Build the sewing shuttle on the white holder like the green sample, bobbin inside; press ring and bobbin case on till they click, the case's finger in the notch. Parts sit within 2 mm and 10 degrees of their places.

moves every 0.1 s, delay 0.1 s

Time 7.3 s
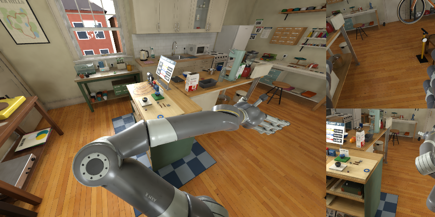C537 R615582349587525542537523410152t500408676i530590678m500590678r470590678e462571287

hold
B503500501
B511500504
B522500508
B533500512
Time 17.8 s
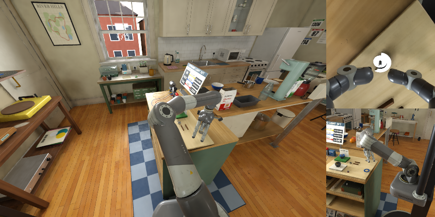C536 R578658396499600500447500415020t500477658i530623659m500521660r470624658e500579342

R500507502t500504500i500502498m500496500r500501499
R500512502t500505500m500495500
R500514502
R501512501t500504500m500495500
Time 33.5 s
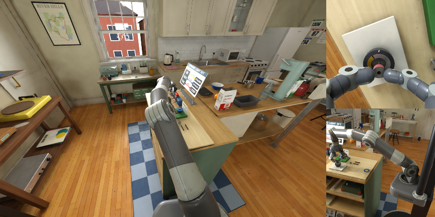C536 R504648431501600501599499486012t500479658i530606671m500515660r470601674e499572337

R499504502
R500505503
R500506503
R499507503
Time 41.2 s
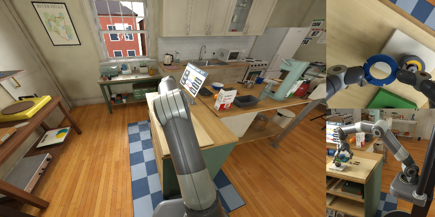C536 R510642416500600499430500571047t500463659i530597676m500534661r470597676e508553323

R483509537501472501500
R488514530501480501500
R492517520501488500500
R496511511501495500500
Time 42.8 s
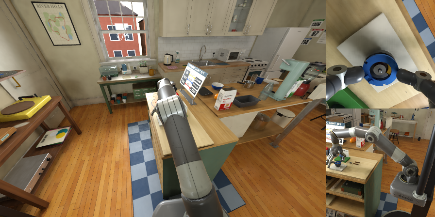C536 R503651431498600501408498539047t500463659i530597676m500534661r470597676e510567338

R500504502
hold
R499503503
hold
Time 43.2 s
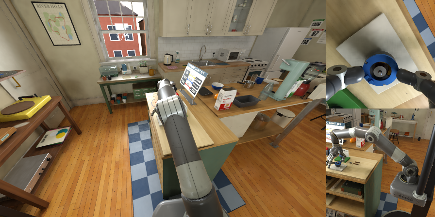C536 R503653431498600501408498539047t500463659i530597676m500534661r470597676e509567338

hold
R500505502
R500507502
R500510503
R499513503
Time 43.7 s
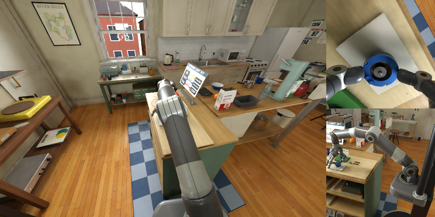C536 R503653431498600501408498539048t500463658i530597676m500535660r470597676e509567338

R499514503
R500516503
R499515502
hold
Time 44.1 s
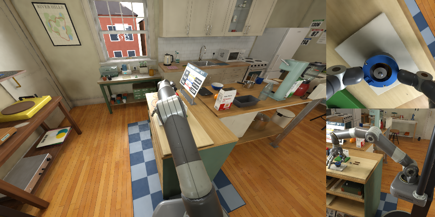C536 R503654432498600502408498539049t500463657i530597676m500535659r470597676e509568339

R499510502
R499505502
R499501502t500503501i500500499m500495500r500501499
R499499502i500504498m500495500r500504498
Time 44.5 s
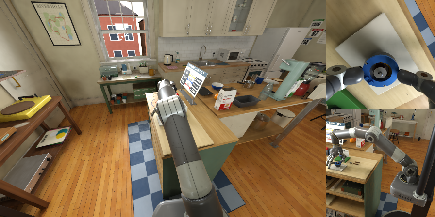C536 R503653431498600501408498539048t500463658i530597676m500535660r470597676e509567338

R499498503i500506496r500506496
R499498503i500507496m500494498r500506496
R500498502t500504499i500504498r500503498
Rt500505497i500499501m500493497r500499500
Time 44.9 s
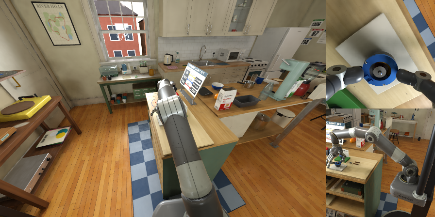C536 R503653431498600501408498539048t500463659i530602672m500534660r470602672e510567338

Rt500506497i500495503r500496502
Ri500494503r500494503
Rt500504498i500497501m500494498r500497502
Rt500501499i500502499m500498499r500501500
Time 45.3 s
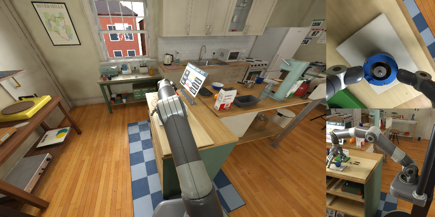C536 R503653431498600501408498539048t500463659i530598675m500534661r470598674e510567338

R500499503t500499501i500504498m500501501r500504498
R500498503t500498504m500502504r500503498
R499499502t500497505i500505497m500505507r500505497
R499498502i500513492m500504506r500513492
R500495502t500498502i500516490m500503503r500517489
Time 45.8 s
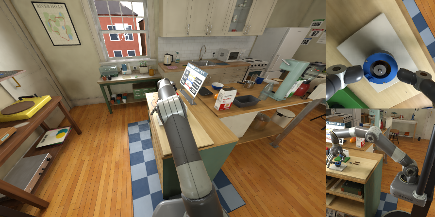C536 R503651431498600501408498539052t500461662i530602673m500536664r470602673e510567338

R500494503t500499501i500517488r500517489
R500494503i500511491
R500497503i500507494r500507495
Rt500499500i500504496r500503497
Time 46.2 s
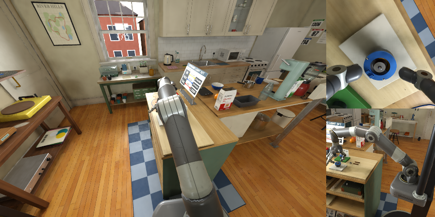C536 R503649431498600501408498539056t500459665i530620661m500539667r470621660e510566338

hold
hold
Ri500501499
hold
R502497501503498500500t500507494m500492493
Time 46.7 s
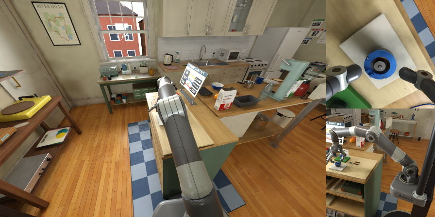C536 R503648431498600501408498539057t500458665i530624657m500539667r470624657e510566338

R507491499507495501500t500507497m500498500e502464467
R511488496512489501500t500503499i500498502m500496499r500497503e503456456
R515493495518483500500t500503496i500501500m500498496r500501500e510450446
R519498494519479498500t500507496m500492495
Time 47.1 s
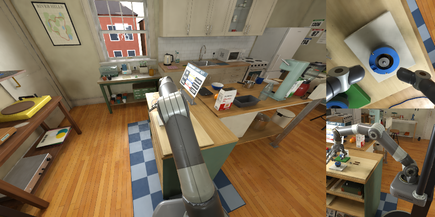C536 R506645430497599511405493530048t500464662i530624657m500536665r470624657e511558330

R521499493516475494500t500498501i500499501m500500499r500500499
R523502494512472491500t500496501i500499500m500497499r500500499
R523505495506470489500t500499499m500497499
R524506495502470488500t500502498
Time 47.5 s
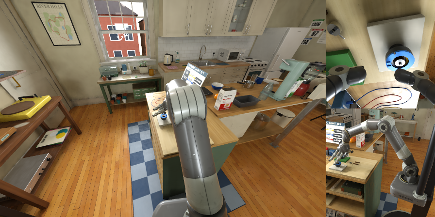C536 R515644427495594534400498491043t500465660i530623658m500532662r470621660e519546317

R523508495501470487500
R523510495499470487500t500502500i500501500
R523512495494471488500t500502499m500498499
R522514497488472490500t500504499i500498503m500495498r500503497
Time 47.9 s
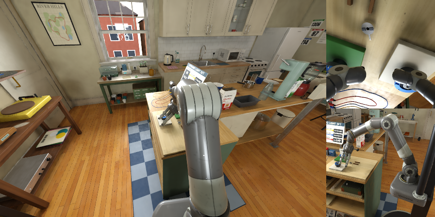C536 R526647424497594533417516446038t500466658i530625656m500528660r470619662e526544316

R520517499482474493500t500501500i500499501m500499500r500505495
R517520499480479495500t500503499i500499501m500497499r500505496
R512523500484486497500t500502500i500501499m500502501r500505496e520512517
R507520501489493499500m500502501r500505496e527505508
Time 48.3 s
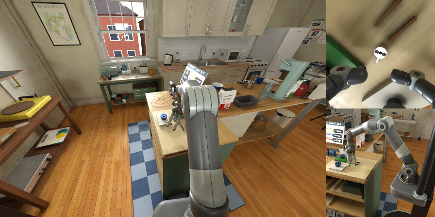C536 R535654421499600510447508415033t500469658i530624657m500525659r470619662e530551327

R505510502495498500500r500504496e516496497
Re505489488
Rr500503497
Rr500504496
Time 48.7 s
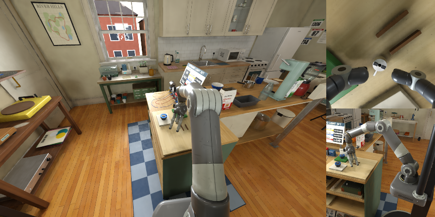C536 R537659421500600500453500412033t500470658i530623659m500527660r470622660e537556334

Rr500503497
Rt500503500m500497500r500503497
R501505502500501500500t500505500m500495500
R502510502500502500500m500495500
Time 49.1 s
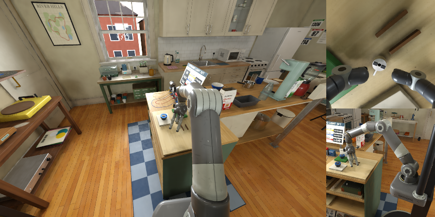C536 R537659421500600500453500412032t500471658i530623659m500527660r470621661e537556334

R502513502t500504500m500495500e507490489
R501512502500501500500t500503500m500495500e509490489
R501509502t500503500m500495500e506489488
R500505502t500503500m500495500
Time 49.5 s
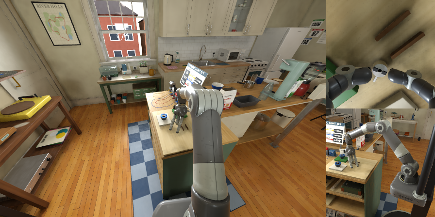C536 R538663421500600500451500413022t500475658i530623659m500520660r470621661e539557335

R499503502t500504500m500498500
R500502502t500504500m500501500
Rt500500499i500501499m500497499
Rt500501498i500499501m500494497r500501499
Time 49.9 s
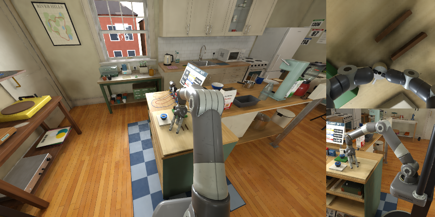C536 R538664421500600500451500413016t500478658i530623659m500518660r470621661e539558335

Ri500496503r500498502
Rt500502499i500495504r500496503
Ri500495504m500494498r500496503
Ri500492506m500496499r500496503
Rt500502500r500496503
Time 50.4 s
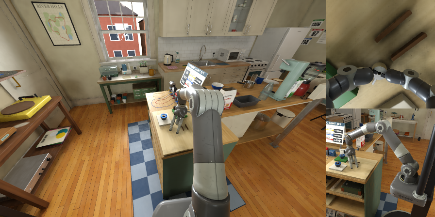C536 R538664421500600500451500413016t500477657i530617664m500517660r470616664e540558335

R500495503i500496503
R499485503500501500500m500496498r500498501
R494473504500508500500
R487465505499516500500
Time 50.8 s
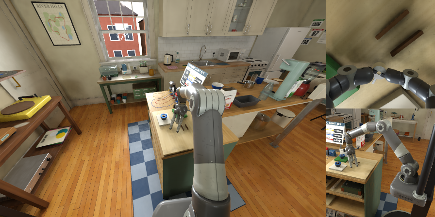C536 R537659421500600500449500414016t500477658i530612667m500516660r470612667e539557334

R482469507499523500500t500502499r500497502
R482478508500528500500m500496498r500495503
R482485508500531500500t500503498i500498501m500495497r500494504
R481488507500531500500t500504498i500496502m500494497r500493504
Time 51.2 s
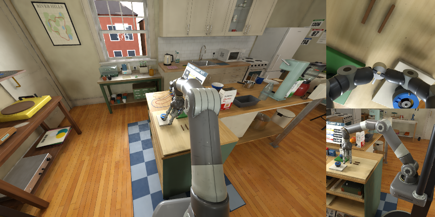C536 R530646423500600501420500439015t500477658i530612667m500516660r470609669e535555332

R482491507500530500500i500495503r500493504
R483492508499530500500i500492504m500493497r500493504
R483494508500530500500i500492505r500493503
R482496508500530500500i500492504
